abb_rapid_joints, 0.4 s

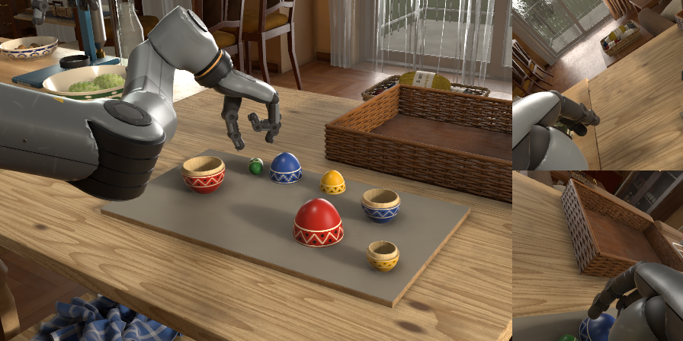R joints 45 48 -41 82 25 -87 83, 695 -349 75, 3 -2 -100, 64 -77 3, 23, tips 17 19 124, 26 72 125, 6 43 75, -13 40 67. L joints 97 36 -62 77 -114 87 -120, 604 -59 298, 0 0 -100, -100 0 0, 96, tips 17 13 122, 29 -106 123, 6 -107 125, -18 -107 121. Torso joints 592. Base. Camera -239 -844 490, 81 43 -41, 45 -89 -5
T_ROB_R: MoveAbsJ [44.7,47.6,-41.4,82.3,24.9,-87.0,82.9], vmax, fine, tool0;
T_ROB_R: g_MoveTo 22.7;
T_ROB_R: Set_thumb [16.9,18.7,123.9];
T_ROB_R: Set_index [25.8,72.4,125.0];
T_ROB_R: Set_middle [5.6,43.5,74.8];
T_ROB_R: Set_ring [-13.1,40.3,66.6];
T_ROB_L: MoveAbsJ [97.0,36.2,-62.4,77.2,-113.6,87.3,-120.3], vmax, fine, tool0;
T_ROB_L: g_MoveTo 96.0;
T_ROB_L: Set_thumb [16.8,12.6,122.0];
T_ROB_L: Set_index [29.1,-106.0,123.5];
T_ROB_L: Set_middle [5.6,-106.9,124.6];
T_ROB_L: Set_ring [-18.0,-107.0,121.0];
Set_torso [591.6];
Set_base [0.0,0.0,0.0];

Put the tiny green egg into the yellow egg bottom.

T_ROB_R: MoveAbsJ [43.6,46.7,-42.0,81.2,23.9,-85.4,83.7], vmax, fine, tool0;
T_ROB_R: g_MoveTo 20.1;
T_ROB_R: Set_thumb [16.8,21.5,123.4];
T_ROB_R: Set_index [25.7,71.8,125.5];
T_ROB_R: Set_middle [5.6,44.0,74.9];
T_ROB_R: Set_ring [-13.1,40.4,67.2];
T_ROB_L: MoveAbsJ [97.0,36.1,-62.4,77.2,-113.6,87.3,-120.3], vmax, fine, tool0;
Set_base [0.2,0.0,0.0];
